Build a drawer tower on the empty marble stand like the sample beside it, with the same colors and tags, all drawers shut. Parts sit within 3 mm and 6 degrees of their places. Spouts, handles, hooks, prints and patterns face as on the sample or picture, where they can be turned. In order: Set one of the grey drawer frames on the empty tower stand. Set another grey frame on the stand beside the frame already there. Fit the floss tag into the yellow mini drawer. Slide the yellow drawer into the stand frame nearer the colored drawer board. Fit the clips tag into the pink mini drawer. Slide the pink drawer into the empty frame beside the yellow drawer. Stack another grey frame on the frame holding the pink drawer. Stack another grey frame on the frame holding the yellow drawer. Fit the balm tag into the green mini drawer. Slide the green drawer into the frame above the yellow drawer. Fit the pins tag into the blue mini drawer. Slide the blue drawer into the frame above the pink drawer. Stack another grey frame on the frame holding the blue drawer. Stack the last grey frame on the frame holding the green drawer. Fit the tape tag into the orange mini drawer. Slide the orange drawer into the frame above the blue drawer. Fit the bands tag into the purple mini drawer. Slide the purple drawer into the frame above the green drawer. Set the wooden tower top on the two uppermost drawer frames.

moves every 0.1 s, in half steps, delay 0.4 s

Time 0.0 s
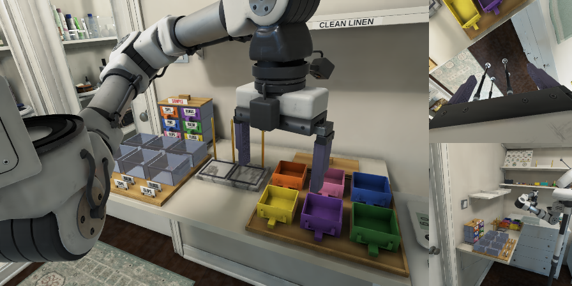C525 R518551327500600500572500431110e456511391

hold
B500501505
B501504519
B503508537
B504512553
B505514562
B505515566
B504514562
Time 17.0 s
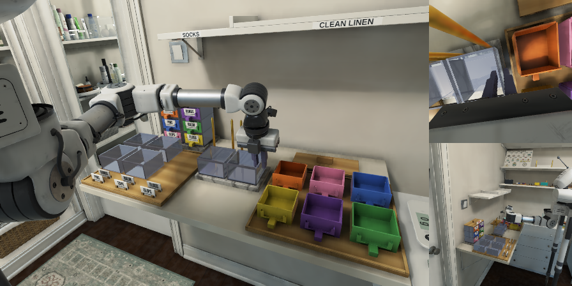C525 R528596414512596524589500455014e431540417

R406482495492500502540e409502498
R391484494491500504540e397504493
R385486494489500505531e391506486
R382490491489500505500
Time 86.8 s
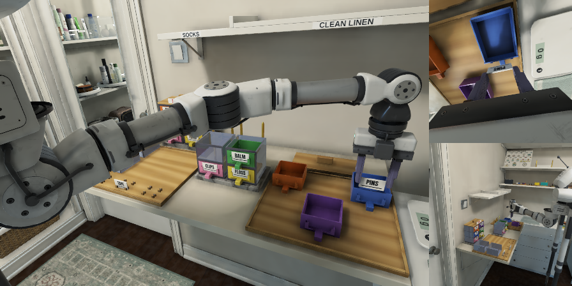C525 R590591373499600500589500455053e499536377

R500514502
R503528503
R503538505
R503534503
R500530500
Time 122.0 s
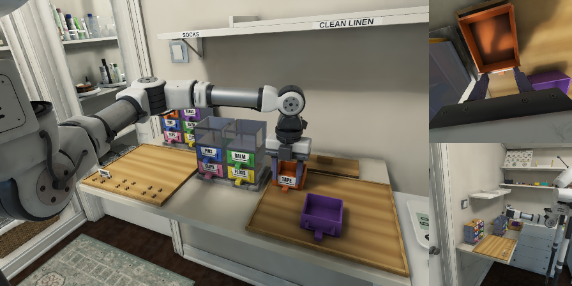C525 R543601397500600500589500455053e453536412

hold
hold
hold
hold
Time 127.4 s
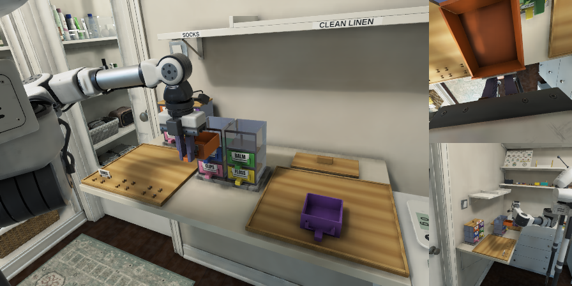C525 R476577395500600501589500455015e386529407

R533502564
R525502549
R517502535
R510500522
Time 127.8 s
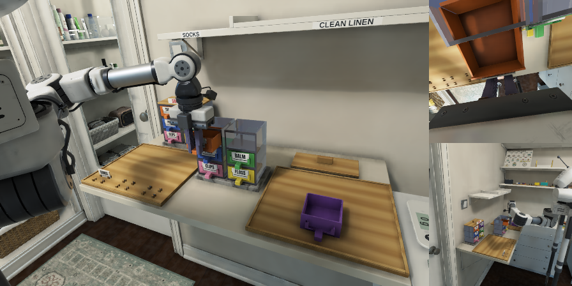C525 R483577408500600500589500455015e392530410

R505500511500500500515
hold
hold
hold
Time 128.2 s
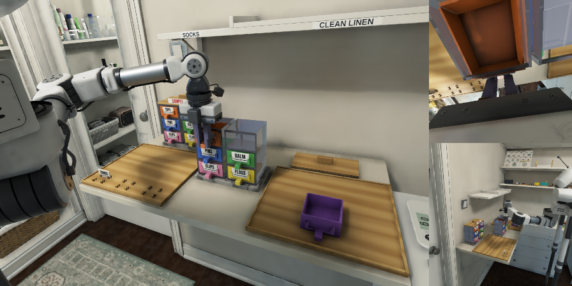C525 R486578415500600501589500455015e396531411

hold
hold
hold
hold
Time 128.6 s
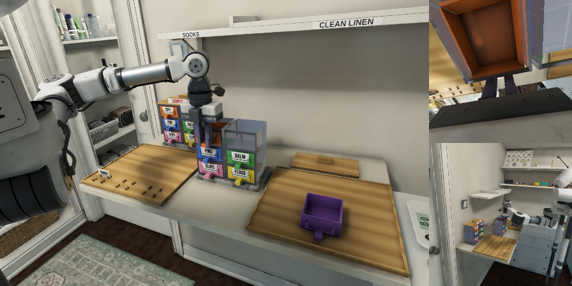C525 R487578416500600500589500455023e396531412

hold
R498488492
R492478485500500500536
R480476486
R465484490
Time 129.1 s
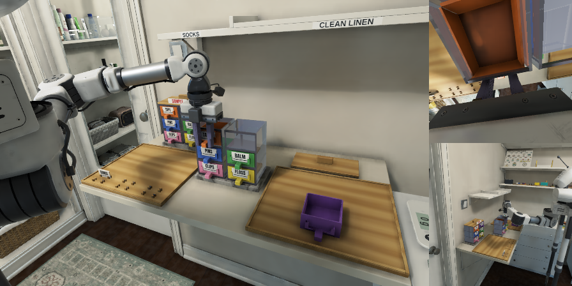C525 R487578416500600501589500455030e396531412

R439490497
R415494499
R395498502e400506449
R387500504e394486432
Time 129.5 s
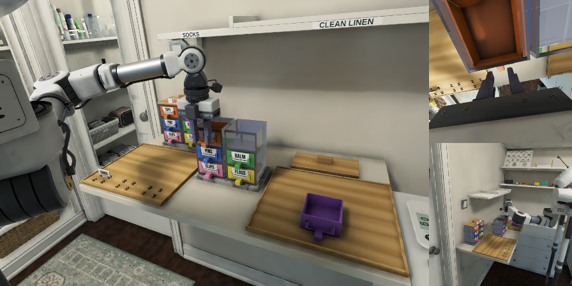C525 R484574414500600501589500455030e395529411

R387506508e398486425
R389512511e407504427
R391524517
R392532523500500500500
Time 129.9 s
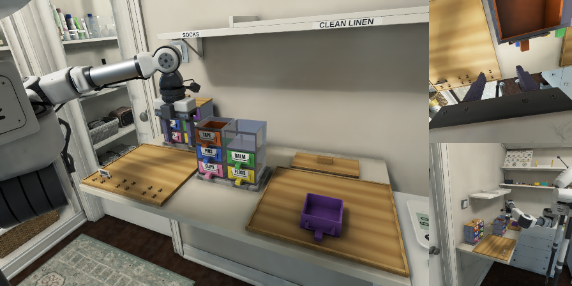C525 R463573414500600501589500455066e374529400

R398542528
R401546531
R404548535
R402548535
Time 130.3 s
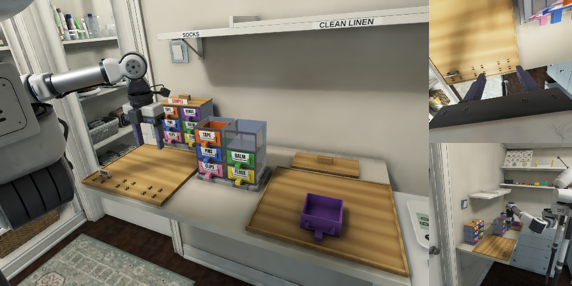C525 R441577418501600501589500455066e356533385

R401548533
R401546533
R405544530
R410542529
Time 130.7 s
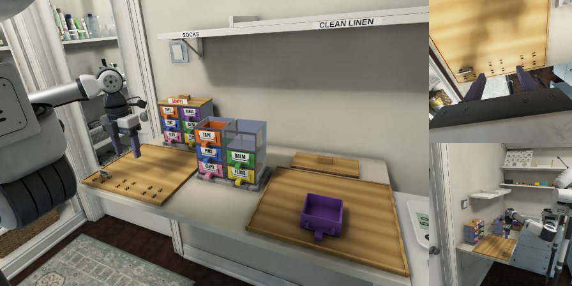C525 R424586424501600501589500455066e348539375

R430534524
R453524516
R477512508
hold
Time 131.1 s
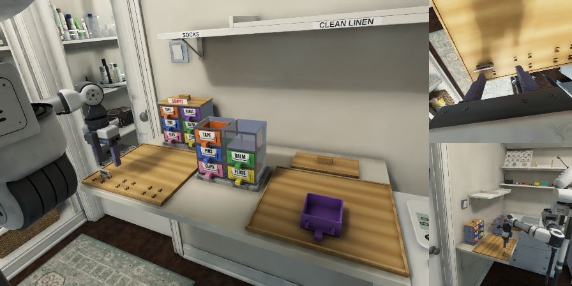C525 R402596431501600501589500455066e341547362

hold
R500498500
hold
hold
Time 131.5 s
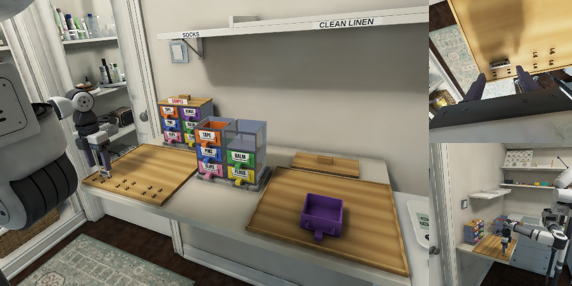C525 R395599433500600501589500455066e340548360

R500514500
R500526502
R500530502
R500522500
R500512498
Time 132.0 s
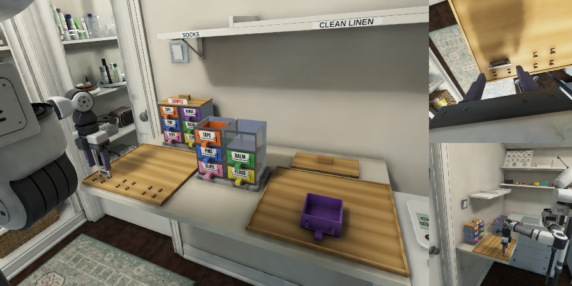C525 R395599433500600501589500455066e340548360

hold
hold
R500500500500500500483
hold
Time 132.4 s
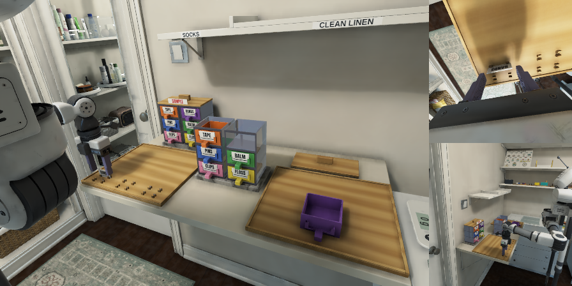C525 R395605433500600501589500455066e340551360

hold
hold
hold
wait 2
R500500500500500500495
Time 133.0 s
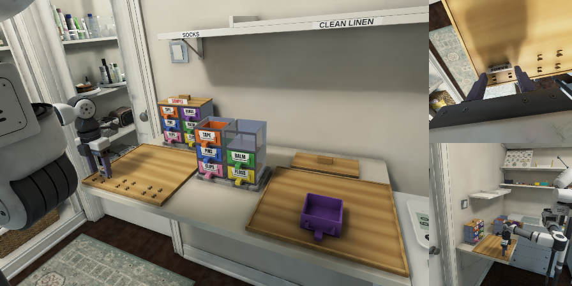C525 R395605433500600501589500455054e340551360

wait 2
R500488500
R504478499
R518476491
R538482480
R564484467
R584484456
R598484448e515496535
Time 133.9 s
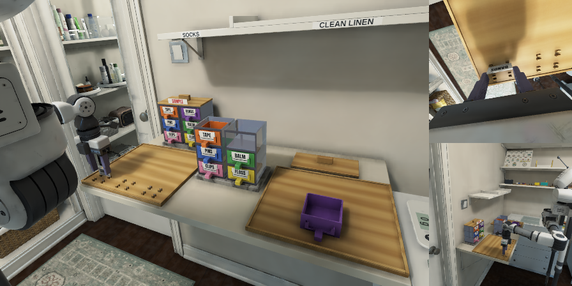C525 R395602433500600501589500455053e340550360

R602484445e521498544
R602484447
R602484447
R604486445
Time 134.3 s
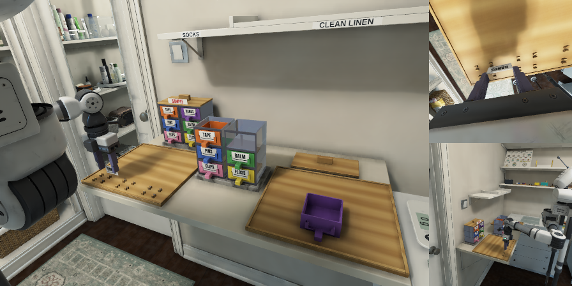C525 R407599427500600501589501455053e341547363

R604486447
R602486447
R602486447
R602486447
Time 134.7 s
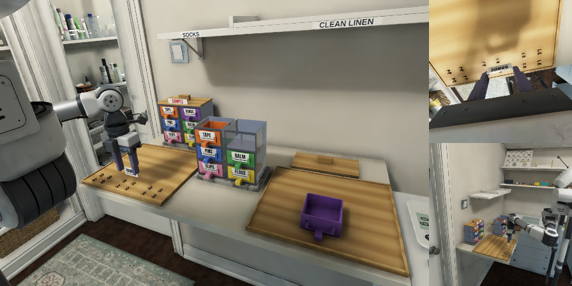C525 R428596416500600501589501455053e347546374

R604488445
R604488447
R602490447
R602492447
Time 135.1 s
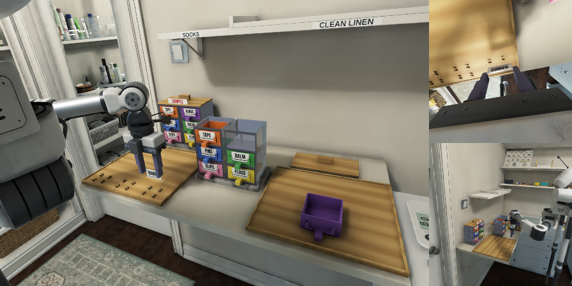C525 R448593405500600501589501455053e359542389

R604496447
R604496447
R604496447
R604496447
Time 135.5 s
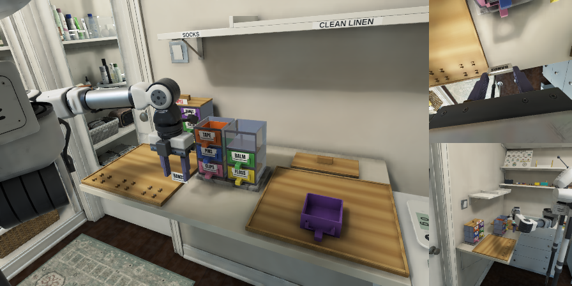C525 R469590394500600501589500455053e379537405

R604498447
R605500449
R603500449
R604502447
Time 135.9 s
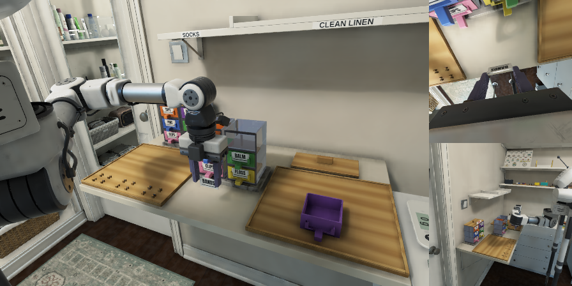C525 R490589383500600501589500455053e405533414

R604502447
R604504447
R602504447
R600506448
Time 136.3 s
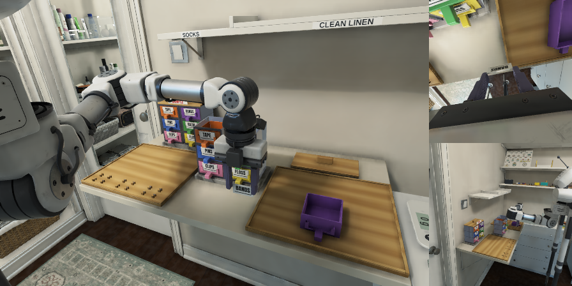C525 R514589370500600501589500455053e438531415

R593506452
R575504462
R551504475
R526502487
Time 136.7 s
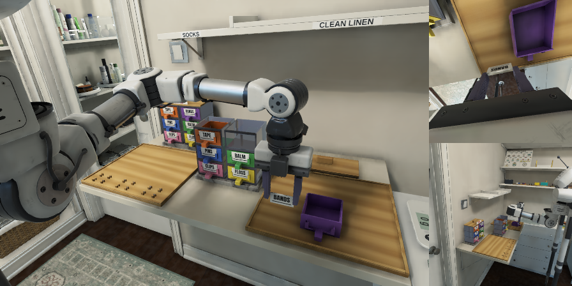C525 R533590361500600501589500455053e456531410

hold
hold
hold
hold
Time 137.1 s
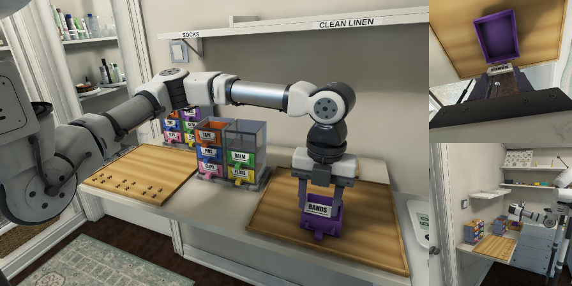C525 R548591352500600501589500455053e472531403

R500514502
R501528504
R503536503
R501534504
